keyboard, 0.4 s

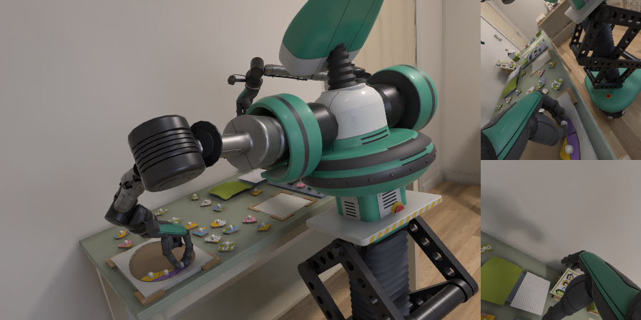R -11 231 1334, 0 100 0, -51 0 86, 96, tips 15 -12 123, 21 106 124, 4 106 125, -13 107 122, -28 104 102. L -238 472 761, -2 100 0, -74 -1 -68, 6, tips 15 -36 124, 23 -57 125, 7 -57 126, -10 -41 61, -22 -40 55. Base. Camera 1354, -5 28 96, 99 17 0

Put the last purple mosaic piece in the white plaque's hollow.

L> f1 z5 thumb 0 6 1 index 0 -3 0 middle 0 -5 1
